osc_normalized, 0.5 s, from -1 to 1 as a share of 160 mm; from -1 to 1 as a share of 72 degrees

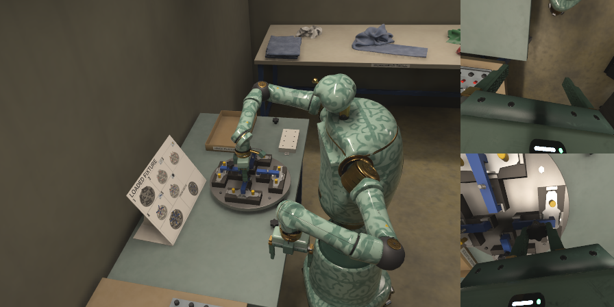R 471 -72 968, -1 0 -100, 11 99 0, 34. L 341 451 1045, 0 0 -100, -94 34 0, 110. Base. Camera 453 1275 2126, 4 -79 -61, -100 1 -9

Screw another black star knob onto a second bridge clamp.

[0.029, -0.047, -0.012, 0.001, -0.002, 0.115, 0.55, 0.000, 0.000, 0.000, 0.000, 0.000, 0.000, -1.00, 0.000, 0.000, 0.000]
